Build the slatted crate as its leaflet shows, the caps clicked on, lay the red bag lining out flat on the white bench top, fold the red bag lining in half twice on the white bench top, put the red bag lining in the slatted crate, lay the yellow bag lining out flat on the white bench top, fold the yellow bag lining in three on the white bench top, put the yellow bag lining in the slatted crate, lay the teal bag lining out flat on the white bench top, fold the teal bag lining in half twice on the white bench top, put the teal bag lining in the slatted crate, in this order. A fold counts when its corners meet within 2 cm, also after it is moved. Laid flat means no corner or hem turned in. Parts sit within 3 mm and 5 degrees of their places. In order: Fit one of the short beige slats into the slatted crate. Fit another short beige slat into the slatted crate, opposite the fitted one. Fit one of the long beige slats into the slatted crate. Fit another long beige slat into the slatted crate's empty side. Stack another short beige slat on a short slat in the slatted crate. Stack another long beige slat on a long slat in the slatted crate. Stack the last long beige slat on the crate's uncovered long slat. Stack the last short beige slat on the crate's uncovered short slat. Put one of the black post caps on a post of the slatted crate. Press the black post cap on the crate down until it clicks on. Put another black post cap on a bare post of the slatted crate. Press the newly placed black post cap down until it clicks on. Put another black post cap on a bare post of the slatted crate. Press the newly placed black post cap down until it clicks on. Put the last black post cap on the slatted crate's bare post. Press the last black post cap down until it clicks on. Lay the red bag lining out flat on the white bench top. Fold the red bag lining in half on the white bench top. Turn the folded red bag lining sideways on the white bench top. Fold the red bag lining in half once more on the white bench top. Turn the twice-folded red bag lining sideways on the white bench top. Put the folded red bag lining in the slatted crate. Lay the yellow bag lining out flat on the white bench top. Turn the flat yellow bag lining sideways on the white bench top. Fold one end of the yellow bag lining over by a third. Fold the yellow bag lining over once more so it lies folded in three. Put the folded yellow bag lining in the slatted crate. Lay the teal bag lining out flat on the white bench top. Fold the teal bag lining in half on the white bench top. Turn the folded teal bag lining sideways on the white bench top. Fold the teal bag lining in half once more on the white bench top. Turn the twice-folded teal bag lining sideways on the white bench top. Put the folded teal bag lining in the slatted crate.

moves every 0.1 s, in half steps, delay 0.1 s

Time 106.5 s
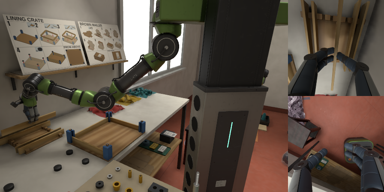C517 R682602557499600503514503401044t500469646i512530646m488530646e639601488 L352605477492600504415491552001t500508644i512490646m488490646e454570467

L630484460
L622494465498500493500
L605498470
L577500478
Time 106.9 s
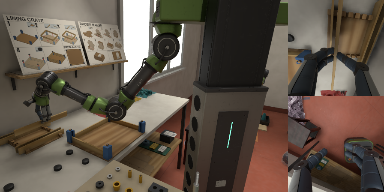C517 R682602557499600503514503401044t500469646i512530646m488530646e639601488 L374602470495600503415494552001t500508644i512490646m488490646e470584465

L554500485
L531500489
hold
hold
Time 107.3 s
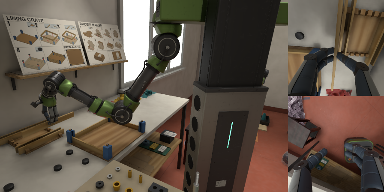C517 R682602557499600503514503401044t500469646i512530646m488530646e639601488 L380602468495600503415495552001t500508644i512490646m488490646e474587464

hold
L503498499t500476486i500524487m500523488
hold
R503496499 L503494499
R503486499e500486500 L503484499e498484499
R503470499e500470500 L503468499e500468500
